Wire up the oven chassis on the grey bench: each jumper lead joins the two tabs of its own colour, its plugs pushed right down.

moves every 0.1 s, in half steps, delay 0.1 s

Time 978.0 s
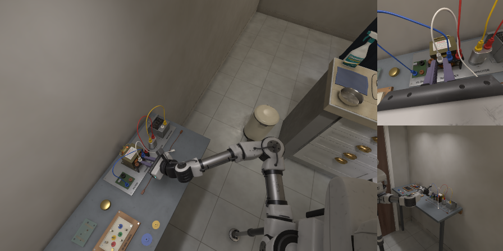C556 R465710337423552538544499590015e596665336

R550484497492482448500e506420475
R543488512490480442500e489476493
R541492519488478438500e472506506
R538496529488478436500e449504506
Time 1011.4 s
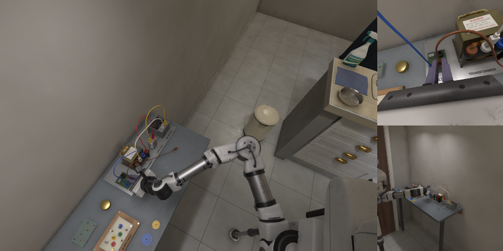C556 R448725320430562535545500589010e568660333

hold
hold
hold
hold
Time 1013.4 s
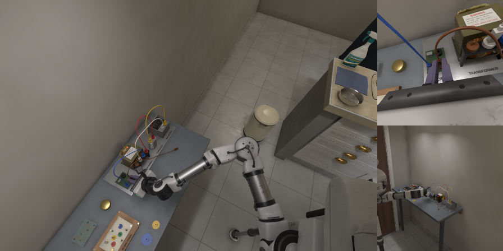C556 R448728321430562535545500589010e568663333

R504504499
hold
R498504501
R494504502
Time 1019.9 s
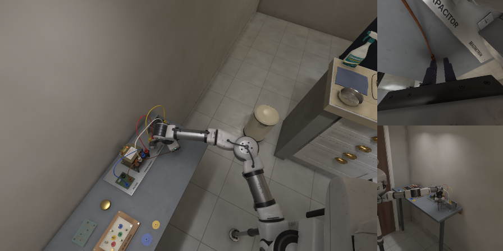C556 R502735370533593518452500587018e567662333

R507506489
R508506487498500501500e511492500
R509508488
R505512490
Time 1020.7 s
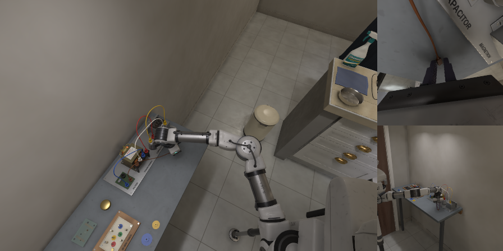C556 R503737365532593518451500587018e569661333

hold
hold
hold
hold
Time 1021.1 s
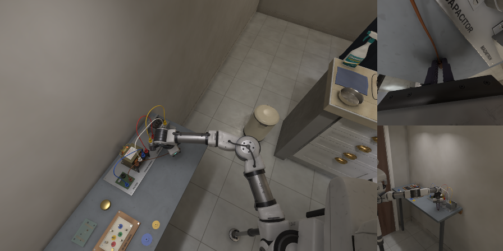C556 R503738365532593518451500587012e569661333

hold
R499486496
R495472493501502504500
R491458486502510516500
R484452480503518531500e547470500
R478446474504524541500e561466499
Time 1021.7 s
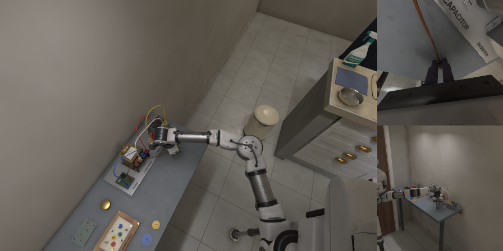C556 R502733364528594518454497589012e571659333

R473446467506528547500e566472500
R468448465505530549500e566480500
R466452463505528549500e561484497
R463454462505528549500e554486496
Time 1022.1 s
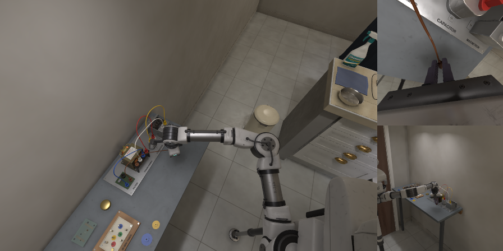C556 R496722357501598519476481595012e584653333

R460456461505528549500e550494497
R459460462505528549500e542520504
R457464464505528549500e532532507
R454466466505530549500
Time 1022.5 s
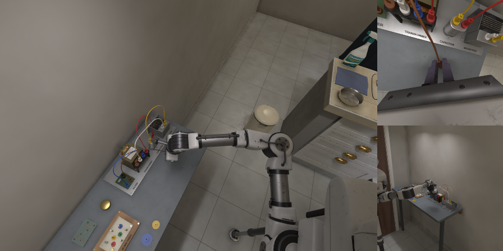C556 R488713349472592527504473596012e595652333

R452468466505530549500
R449472465505530549500
R448476468505530549500
R446480468505528549500
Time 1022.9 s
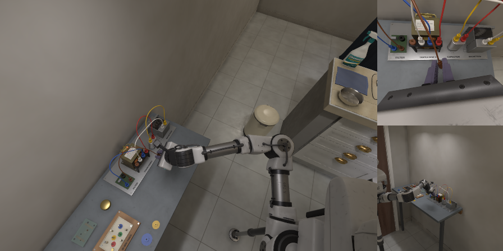C556 R478706342449577539533476591012e597657334

R445484471508528550500
R442490476508530550500
R440498481505530549500e429566509
R444506486504524541500e431558504
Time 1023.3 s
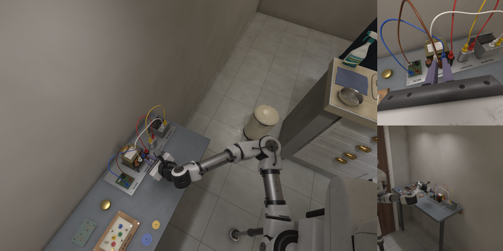C556 R467702336435553554558488581012e589667336

R452514492504516528500e440548498
R467518497503508514500e458534500
R480520499502504506500e476522498
R492512501e494508500
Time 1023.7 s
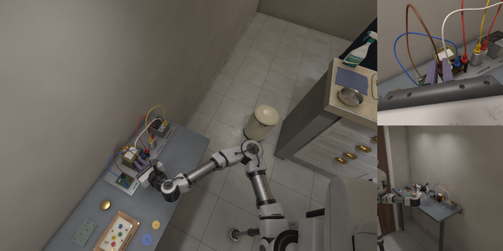C556 R457705334433538564569500572012e576677336

R498506501500500500500
R500500500
hold
hold
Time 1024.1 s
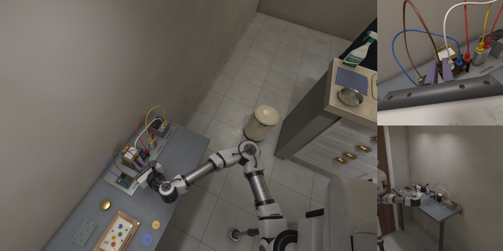C556 R455707334433537564569500572012e575678336

hold
R499504503500494500500
R499506503500488500500
R501508502
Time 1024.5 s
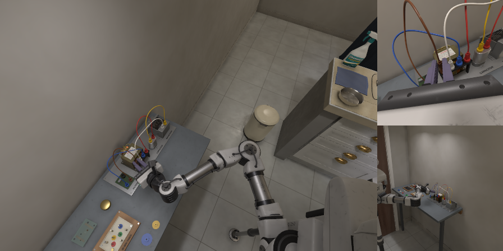C556 R455707334432537563568500573012e576678336

R501508502
R500510500
R500510500
R500508500
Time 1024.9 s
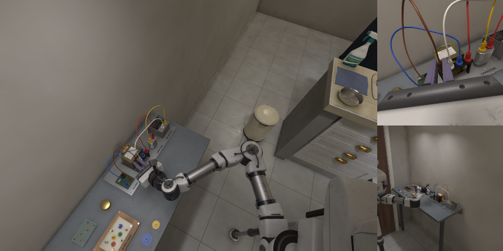C556 R455708334430537561565500576012e578680337

R500506500
R500508500499500498500
hold
R500510500
hold
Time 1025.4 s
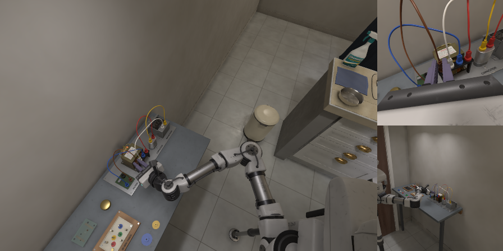C556 R455709334430537561565500576012e578681337

hold
R502510499
R504508499
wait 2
R500508500
R497508503e496494499
Re496494499
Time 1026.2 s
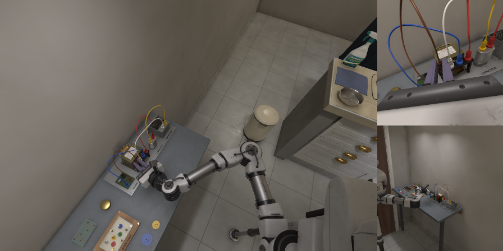C556 R455709334429536561565500576012e578681337

hold
R498510501
R500510500
hold
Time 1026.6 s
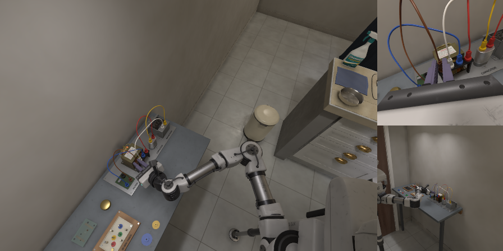C556 R455709334430537561565500576012e578680337

hold
R500500500
R500492500
R500490500
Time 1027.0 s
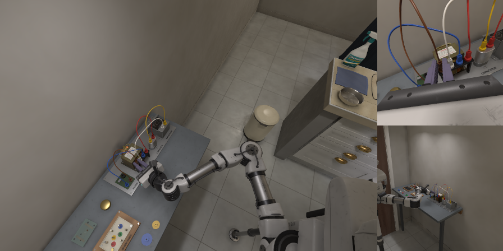C556 R455709334430537561565500576012e578680337

hold
hold
hold
hold
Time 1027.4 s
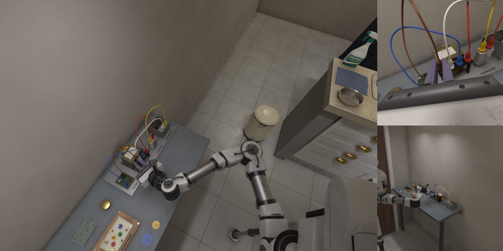C556 R455708334430538561565500576012e578679337

hold
R500504500
R500508500
R500508500
R500506500
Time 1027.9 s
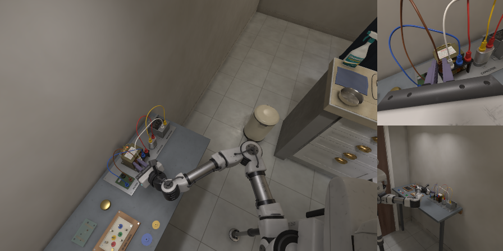C556 R455709334430538561565500576012e578680337

R500506500
R500508500
hold
hold
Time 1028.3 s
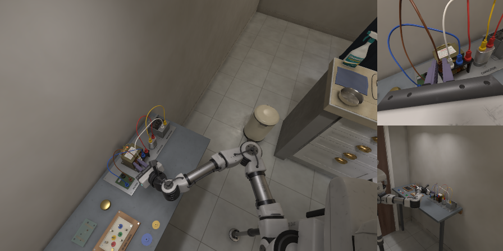C556 R455709334430537561565500576012e578681337

R502508499
R504508499e503494501
hold
hold
R500506500
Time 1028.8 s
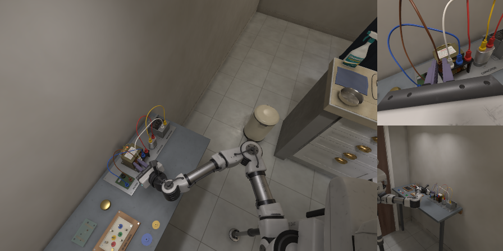C556 R456709334429536561565500576012e578680337

R496506501
R494506502
hold
R498508501
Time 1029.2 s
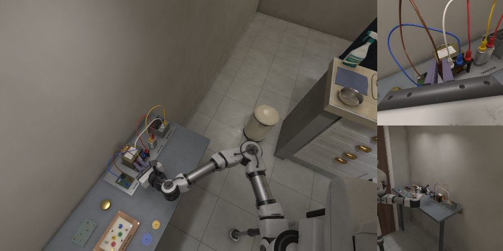C556 R455709334430537561565500576012e578680337

R502510499
hold
hold
hold
R500500500
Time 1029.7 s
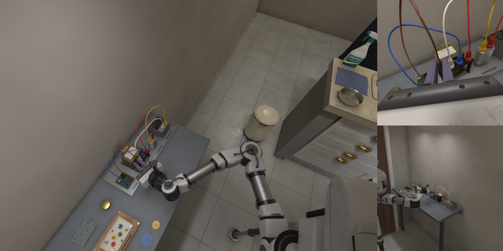C556 R455709334429536561565500576012e578680337

R500492500
R500490500
R500492500
hold
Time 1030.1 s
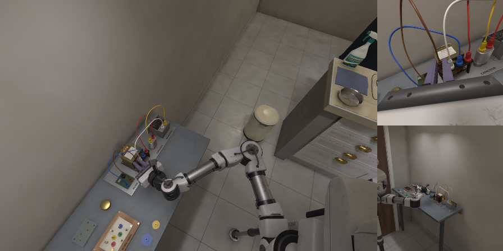C556 R455708334430538561565500576012e578679337

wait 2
R498500501
R498502501
R498506501
R500508500
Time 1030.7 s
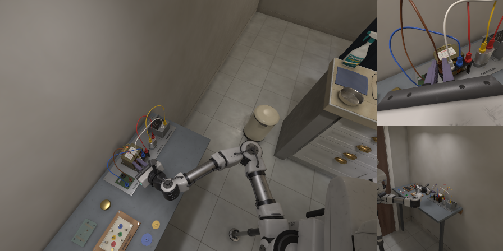C556 R455708334430538561565500576012e578679337

R500508500
R500508500
R500508500e498500501
R500508500e500498500
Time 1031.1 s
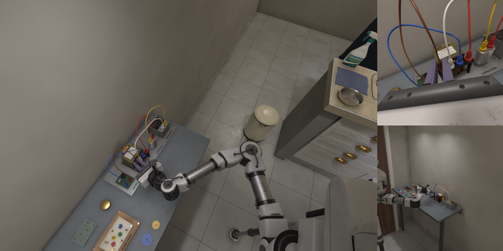C556 R455709334430538561565500576012e578680337

Re499498503
hold
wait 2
R501508497
R503508497
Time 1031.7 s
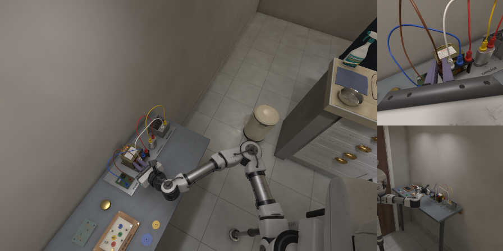C556 R455709334430537561565500576012e578680337

hold
hold
R500508500
R496508501
R494508502
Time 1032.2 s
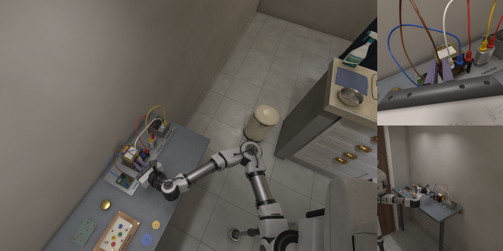C556 R455709334430537561565500576012e578680337

hold
R498508501
R500510500
hold
